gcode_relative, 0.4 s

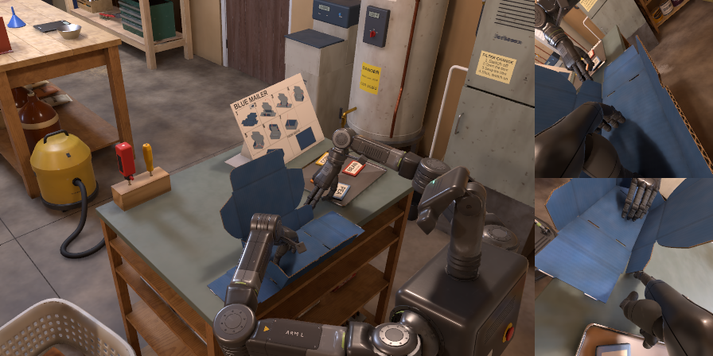R 617 -293 888, -5 -24 -97, 15 96 -24, 51, tips 25 81 89, 26 142 99, 5 153 102, -8 29 74, -19 30 93. L 528 32 877, 11 1 -99, -19 98 -1, 84, tips 15 3 125, 21 -96 126, 4 -96 125, -13 -96 122, -28 -97 106. Base. Camera -188 827 1874, 59 -59 -55, -70 -71 2

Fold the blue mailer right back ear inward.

T1 G91 G1 X-51.5 Y22.7 Z5.0 A0.0 B0.0 C0.0 S58.2
T1 M100 (thumb) -1.1 -4.6 6.9
T1 M100 (index) 0.9 1.3 -0.9
T1 M100 (ring) -1.0 3.2 -5.6
T1 M100 (little) 1.2 -1.4 -4.6
T2 G91 G1 X-0.4 Y-0.1 Z0.2 A0.0 B0.0 C0.0 S80.8
